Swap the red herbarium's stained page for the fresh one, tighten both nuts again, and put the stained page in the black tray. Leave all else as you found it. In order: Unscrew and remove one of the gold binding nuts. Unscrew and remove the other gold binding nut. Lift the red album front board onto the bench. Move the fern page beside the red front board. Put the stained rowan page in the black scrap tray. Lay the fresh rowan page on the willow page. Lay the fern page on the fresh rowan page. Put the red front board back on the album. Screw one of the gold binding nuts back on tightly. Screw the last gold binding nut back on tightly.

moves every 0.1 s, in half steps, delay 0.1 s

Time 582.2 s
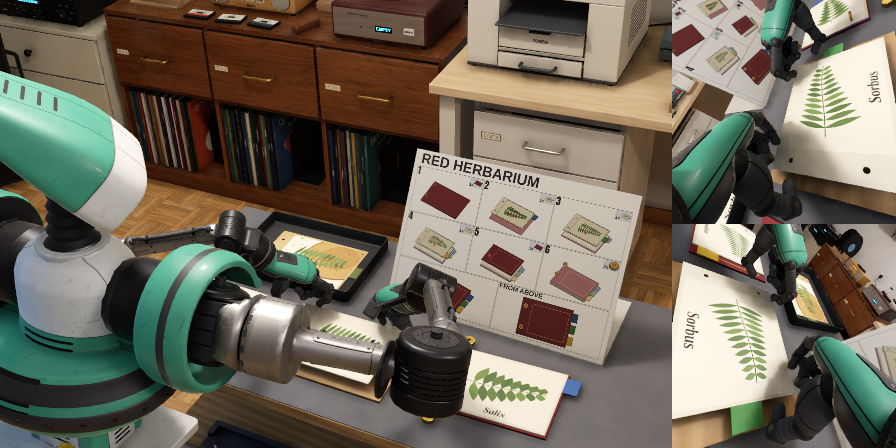C534 R509779562497600504455495589029t516516607i516578607m506544574r490540566l479539559e518704462 L468778584505600501401505487030t516484607i516422608m506456574r490460566l479461560e357743589

R500510500 L500512500
R500504500
hold
hold
R500502500 L500502500
hold
Ri500501501
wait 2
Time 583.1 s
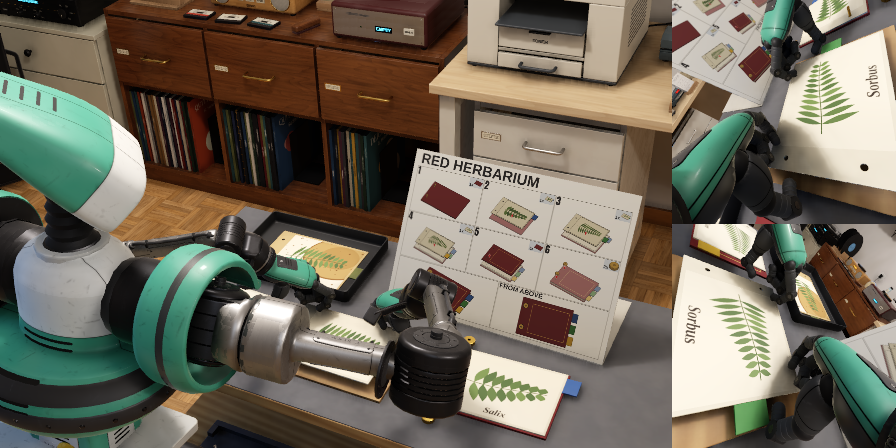C534 R508781562497600504455495589029t516516607i516577607m506544574r490540566l479539559e518704462 L468780584505600501401505487030t516484607i516422607m506456574r490460566l479461560e357743588

R494502502 L504502498
R488502506 L510502494i499499501
R480502508 L518502490
R478502510 L522502488
R482502508 L516502492
Ri500502501
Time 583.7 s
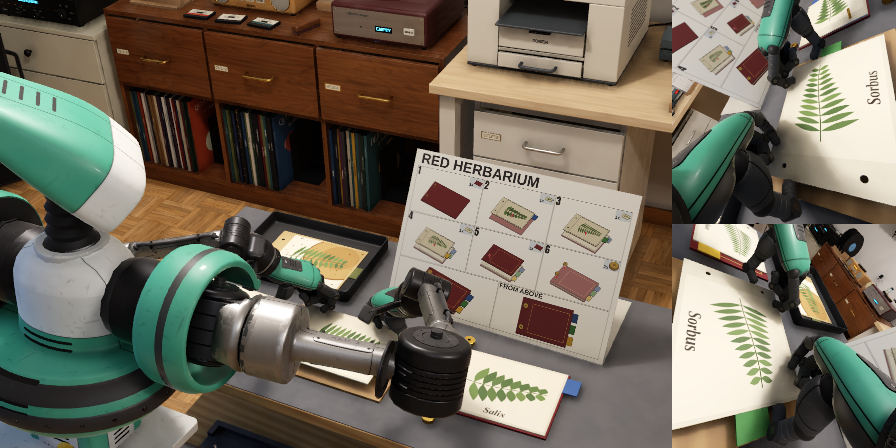C534 R506781564498600504455496589032t513514608i516578607m506544574r490540566l479539559e518705463 L470780583505600501401505487032t513486608i516423607m506456574r490460566l479461560e360743588

R490500506t504503499 L508498496t504497499
R492496506t505503499 L508494496i499498501
R492490506t506504499i499501501 L508486496t505496499
R492482504t506505498 L506480494t506496498
R490474504t504505499i500497499r500500499 L506472492t505497499
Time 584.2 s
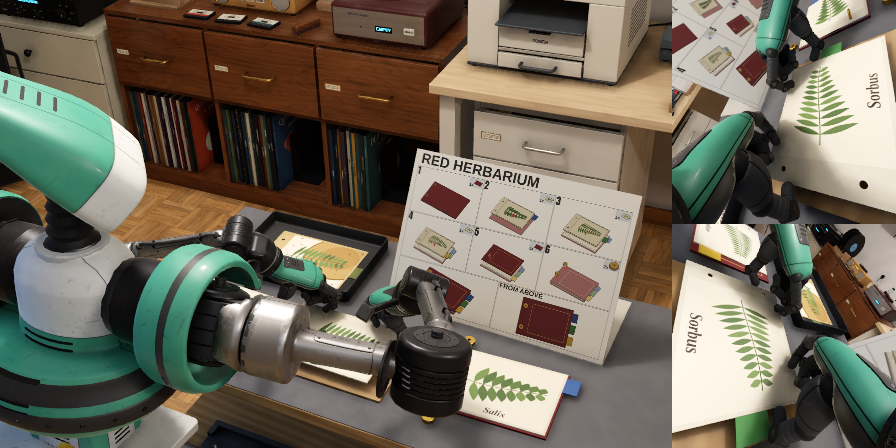C534 R506780564498600503454496589033t513513609i516579609m506544574r490540566l479539559e518705463 L471779583504600501401505487032t513486608i516421608m506456574r490460566l479461560e361743588

R490470504t503508498i501493498m500500497r500500497l500500498 L506470492t503495499i500504499m500500499r500500499l500500499
R490470504t503512497i502490497l501500497 L508470492i501505499m500500497r500500497l500500497
R492474504t504503498i500502500m500500501r500500501l500500501 L508474492
R492484504l500500502 L506480494t504498499i500498500m500500501r500500501l500500501
Rt506502497 Lt505498498l500500502
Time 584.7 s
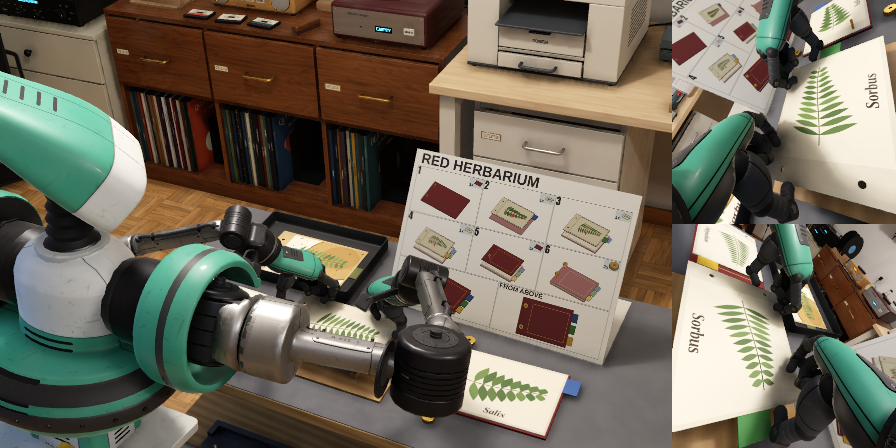C534 R506774564498600504454496589029t512514608i517574607m506544573r490540565l479539558e518703461 L471773583505600501401505487030t511486608i516425607m506456572r490460563l478461557e361741589

Rt507503497 Lt505497498
Lt506497498
Rt507504497 Lt507496498
Lt508496497
Rt506505496 L508496492 B500499500
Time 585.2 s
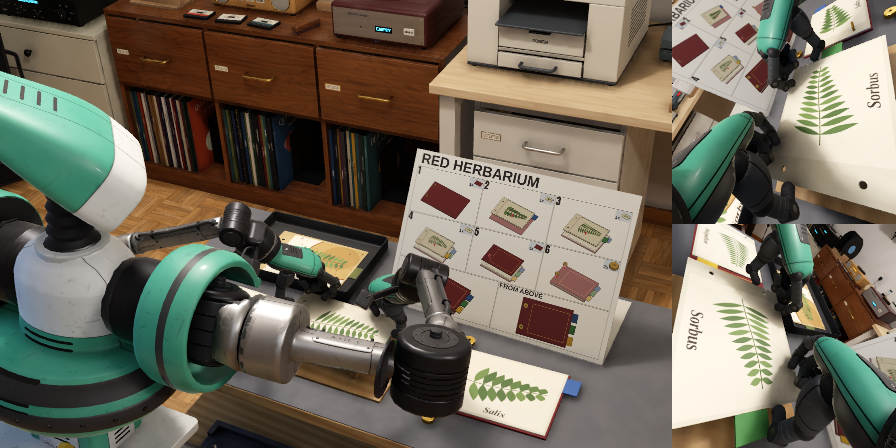C534 R506774564498600504454496589031t514514608i516578608m506544574r490540566l478539560e518703461 L470773584504600501401505487032t513486608i516422608m506456574r490460566l478461559e361741589

Lt508495497 B498494499
R488496506t506505496 Lt508495496 B496485498
B493476496
Rt507504496 B490468495
Rt507505495 B488462494
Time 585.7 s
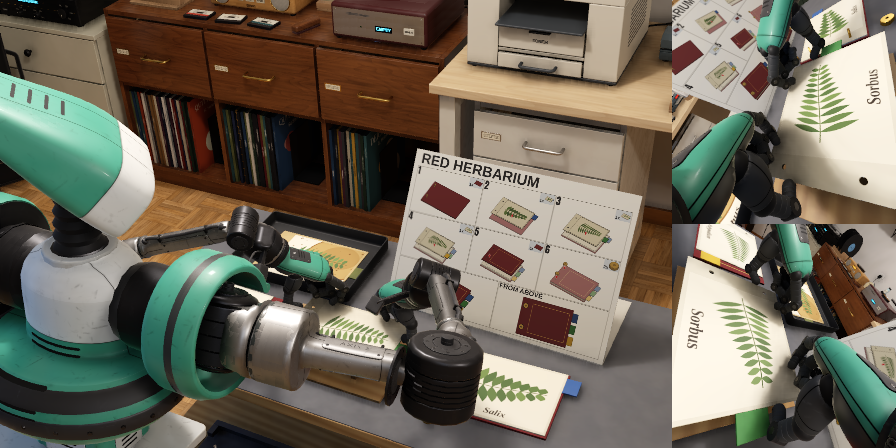C534 R513774556498600503455496589031t514515608i516578608m506544575r490540566l478539560e524703454 L477773577504600501401505488030t515484607i516422608m506456574r490460566l478461559e369741583

L510494486498498498500 B487457493
L510494488t508496496 B486454492
R486496506500502502500t507504495 B485452492
R486496506 B486452493
B486453493
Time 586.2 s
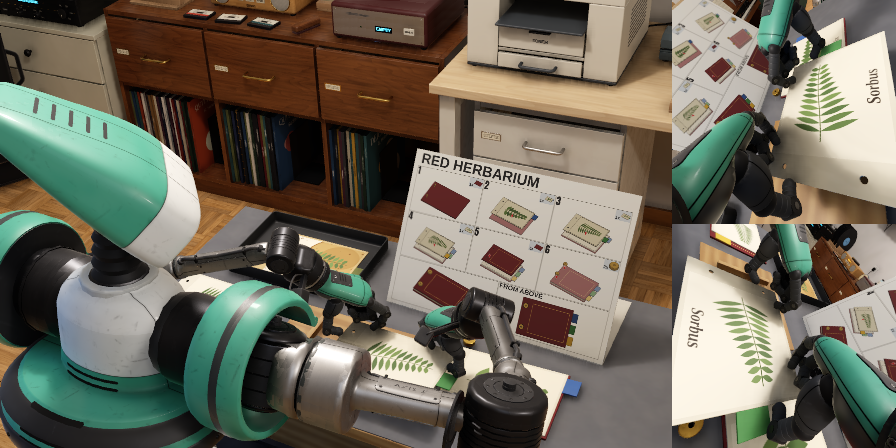C534 R533774535498600503458496590029t515517607i516578608m506544575r490540566l478539560e540703433 L497773557505600501401505490030t515484607i516422608m506456574r490460566l478461559e388741566

Rt508503495 B487457493
B489463494
Lt508496495 B492471495
B494479497
B496488498
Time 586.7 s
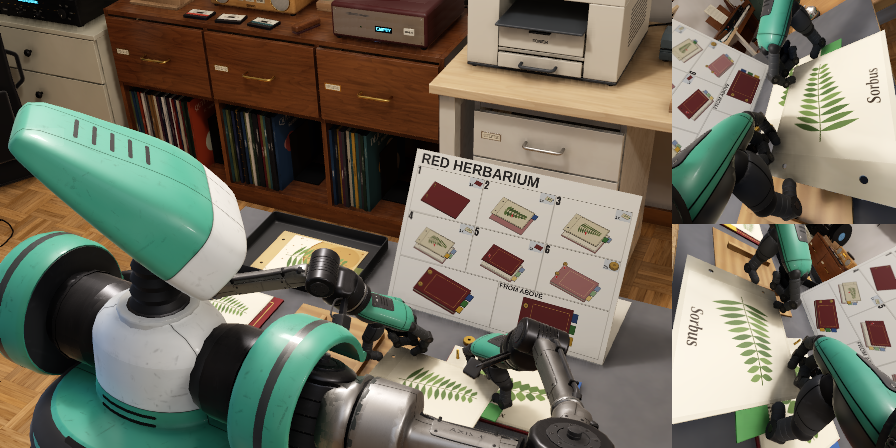C534 R547774520498600504459496591029t516516607i516578608m506544575r490540566l478539560e552703417 L511773542504600501400504492029t516484607i516422608m506456574r490460566l478461559e402741554

hold
hold
hold
hold
Lt507497496
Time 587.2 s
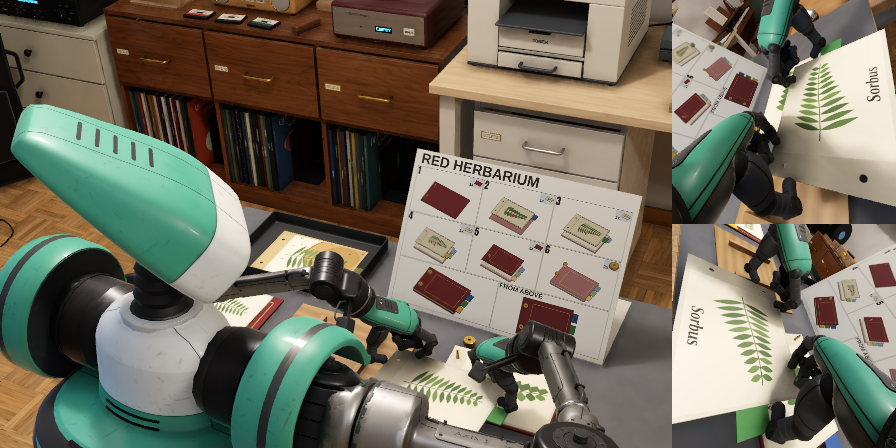C534 R547774519498600503459496591029t516516607i516578608m506544575r490540566l478539560e553703416 L511773542505600500400505493029t516483607i516422608m506456574r490460566l478461559e403741553

hold
Rt506503495
hold
Lt506497496
Rt506502495
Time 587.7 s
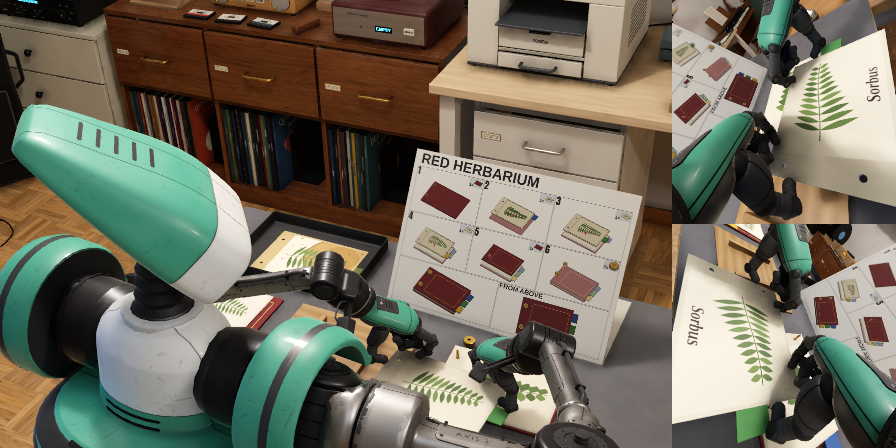C534 R547774519498600503459496591029t516516607i516578608m506544575r490540566l478539560e553703416 L512773542505600501400505493029t516483607i516422608m506456574r490460566l478461559e403741553

R484496508 L514492486i499500500
R496486512504502500500 L526484490502498496500t506498497
R514476518506500498500t505502496 L542474494504498494500
R540478528504498498500 L566476500504494496500
R562490538502494500500 L586486506502490498500
R580496544500492502500 L600492508500488498500
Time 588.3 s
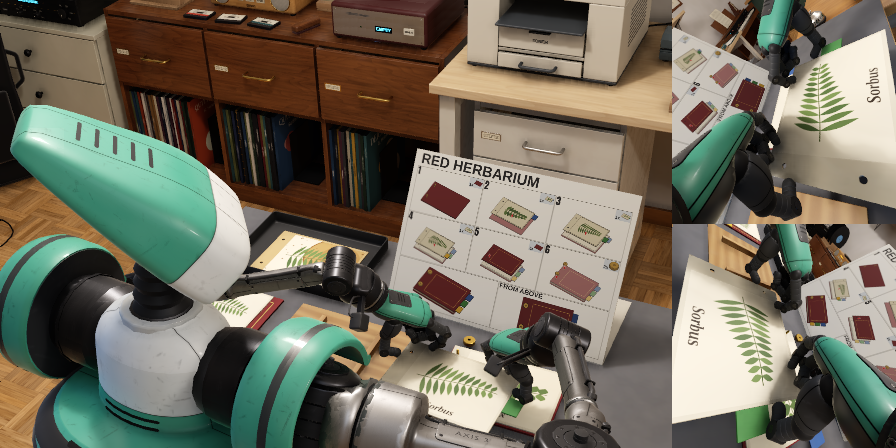C534 R558771522500600506457495590029t515516607i516578608m506544575r490540566l478539560e554704420 L522770544506600503401506490030t515484607i516422608m506456574r490460566l478461559e412739551

R584496546500490502500t505502496 L604494510500488498500i500501500
R582498544502492502500 L602494510500488498500i500501500e594464470
R574502542502492500500 L596498508500488496500t506498497i500500499e588450474
R554512534 L578508504i500499500e568450480
R530522526500498500500 L556516500i500499500e550462484
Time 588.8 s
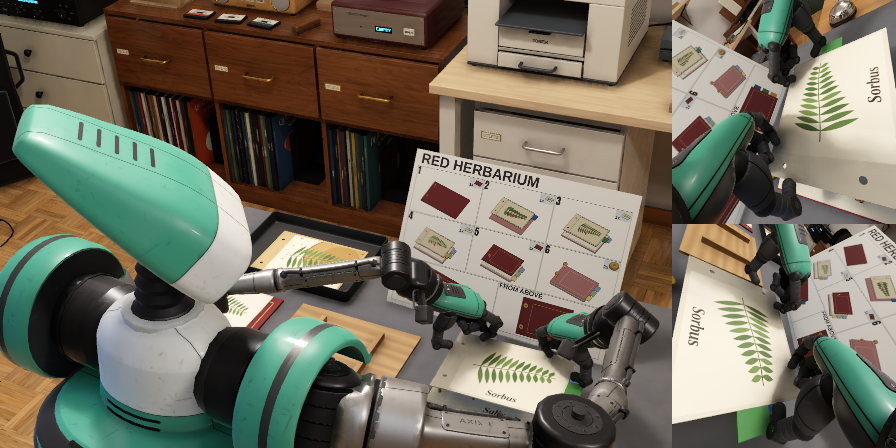C534 R581772530499600506450494586029t515516607i516578608m506544575r490540566l478539560e555711437 L543772549506600503402506482030t515484607i516422607m506456574r490460566l478461559e432730546

R508520518 L534512496e530480488
Lt505498497
R486496510 L512492488500498498500
L510492486
Rt505501496
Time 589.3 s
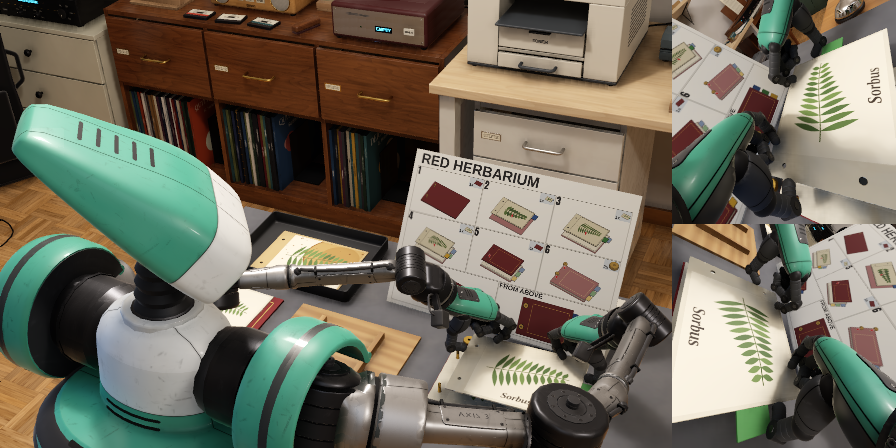C534 R583775531499600506449495586029t515516607i516578608m506544575r490540566l478539560e555712440 L546775550506600504402506481030t515484607i516422607m506456574r490460566l478461559e434728545

hold
hold
hold
R470500514502502502500 L496492490500500498500t506498497i500501500e494494510
R456502516504502502500 L482494494502500498500e480490524
R446504518506502502500 L472496498504500498500e472494528
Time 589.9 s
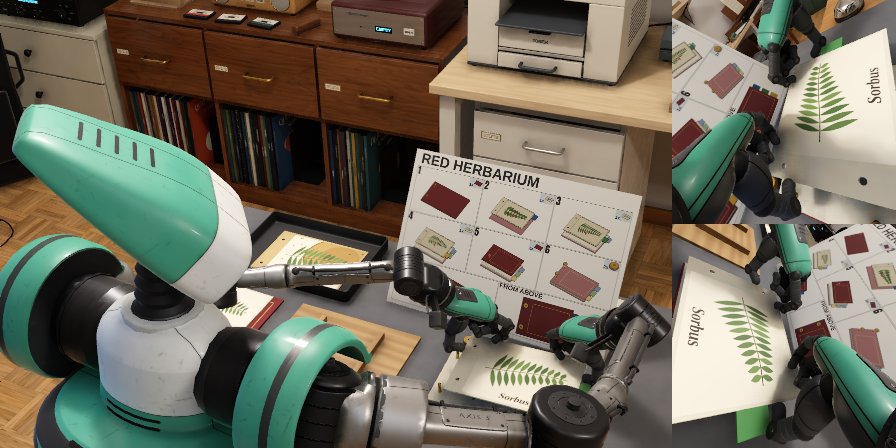C534 R581776531499600506450494586029t515516607i516578608m506544575r490540566l478539560e555712439 L543775550506600505402507481029t515484607i516422607m506456574r490460566l478461559e432727548

R446504518506500502500 L472496496504500500500
R458508514 L484500492
R474510510t504501497 L500506490i500499500
R484510510502502502500 L510508488
R486510510 L512506488
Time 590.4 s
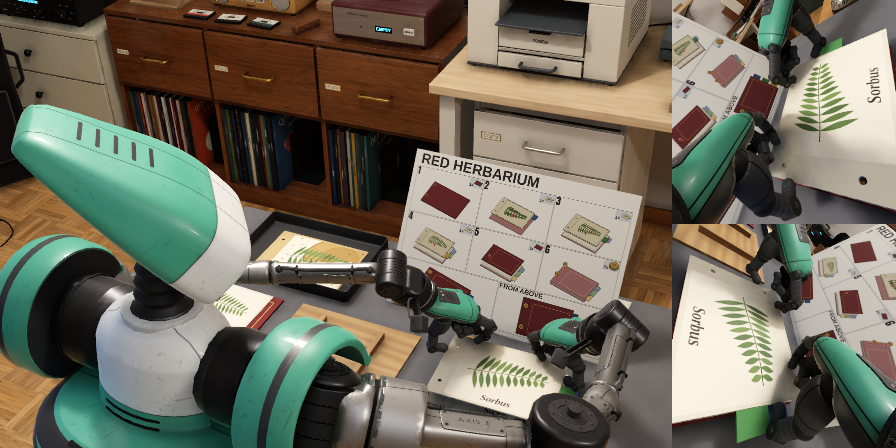C534 R576778533499600509449492586030t515516607i516578608m506544575r490540566l478539560e555713437 L538777552506600507402507482030t515484607i516422607m506456574r490460566l478461559e427728551

L510500488
hold
R484496508
L510494488500498498500
hold
Rt505502497
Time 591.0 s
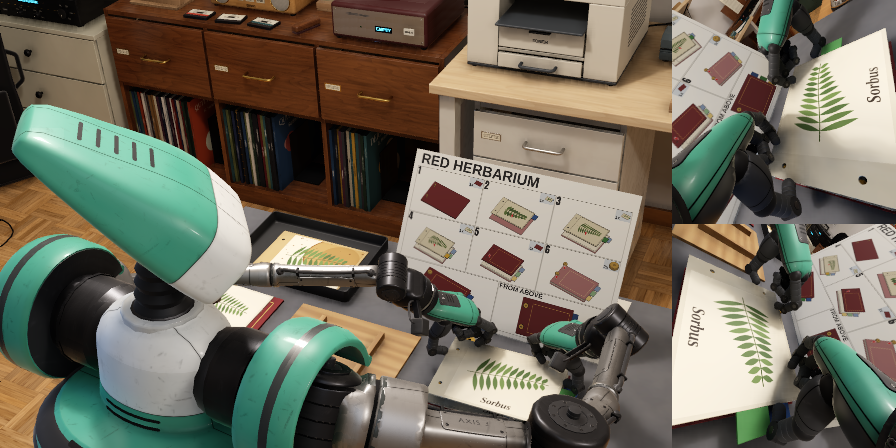C534 R575779533499600509450491586030t515516607i516578608m506544575r490540566l478539560e555714437 L538778552506600508402507482030t515484607i516422607m506456574r490460566l478461559e427728551

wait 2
R486504508 L510500488
R486510508 L510506488
R486512508 L510512488
R486510510 L512508486t506499498
R486506510 L510504486
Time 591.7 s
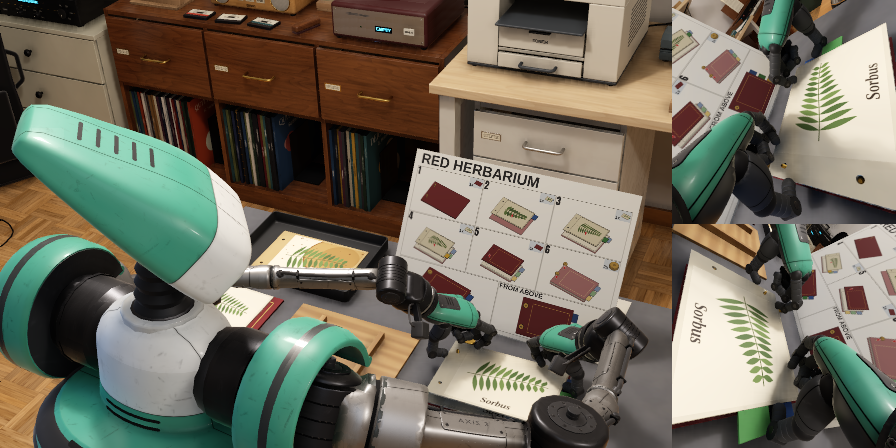C534 R575782533499600509450492586030t515516607i516578608m506544575r490540566l478539560e555715438 L538780552506600508402507481029t515484607i516422607m506456574r490460566l478461559e427729550

hold
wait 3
L510498488
Rt506503497 L510494488
R492496506 L506494490
R496496504 L500494494t507499498
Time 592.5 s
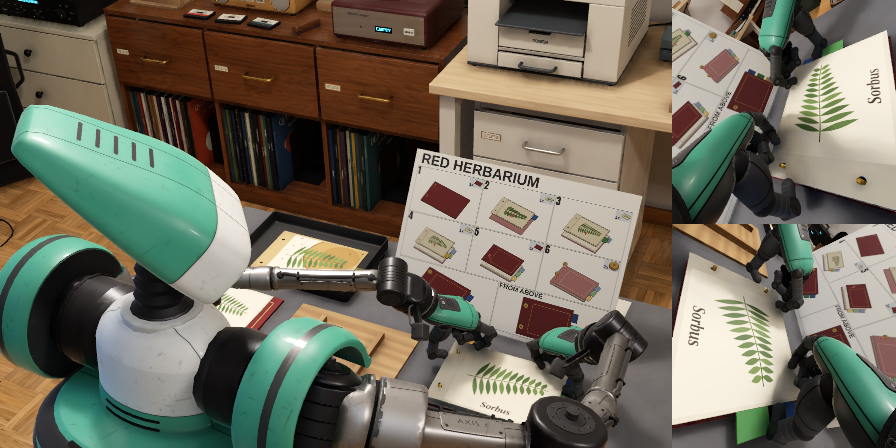C534 R575782533499600509450491586030t515516607i516578607m506544575r490540566l478539560e554715438 L538780552505600508402507482030t515484607i516422607m506456574r490460566l478461559e427729550

R500494502 L496492494
R500494500t503502497 L496490496
R506492498t502501497 L492490500
R510492496t500500498 L490492502t502501498
Rt499498498 L492494502t501502499
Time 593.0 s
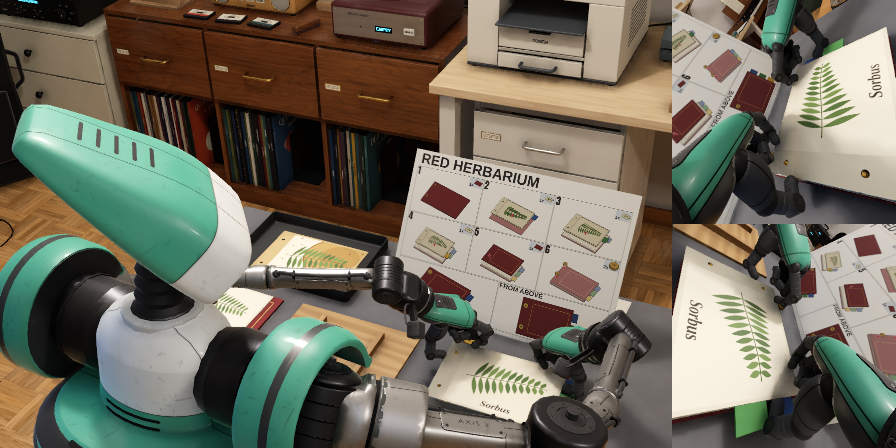C534 R577782532498600509450491586026t520520605i516578607m506544575r490540566l478539560e554715438 L536779552507600507402508481028t521482606i516422607m506456574r490460566l478461559e424730552

R504496500t497496501 Lt497502500
Rt497496501 L498498500t496502501
Lt496502500
Rt499498501 L498500496t497501500
L490500482
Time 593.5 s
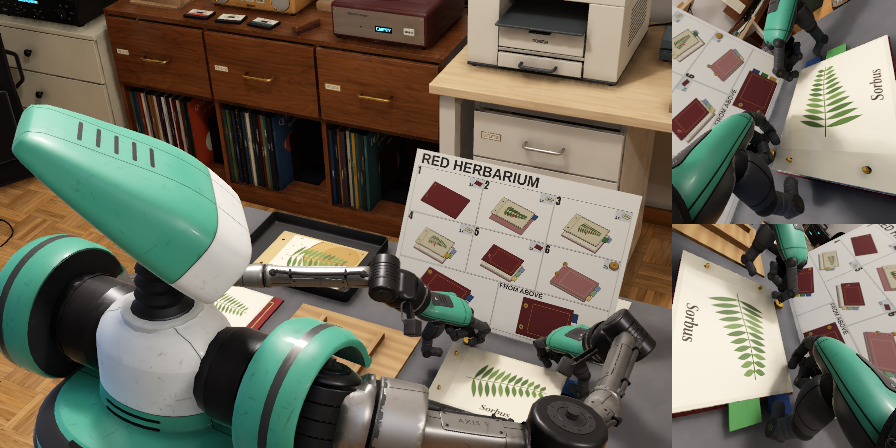C534 R578781532498600509450491586029t517517607i516578608m506544575r490540566l478539560e554715438 L535778552506600507402508481030t517484607i516422607m506456574r490460566l478461559e424730552

L480500464
L472498452
L470498448e478508506
L474504452
L480508460
